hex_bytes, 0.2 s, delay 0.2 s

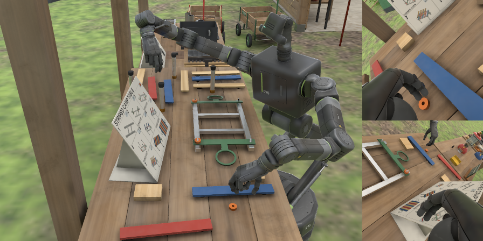R -125 637 1582, -1 100 6, 34 6 -94, 42, tips 15 18 124, 24 75 125, 6 75 125, -10 41 66, -22 39 59. L 213 850 966, 1 100 0, 98 -1 -20, 42, tips 15 -19 124, 24 -75 125, 7 -75 125, -10 -41 66, -22 -39 59. Base. Camera 1717, -1 51 86, 100 1 0

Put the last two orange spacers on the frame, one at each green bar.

72079CAB27C67F47088F68008008008008008008008008008008008008008008007A077885E800800800927800800800800800800800800800800800800800800800800800800
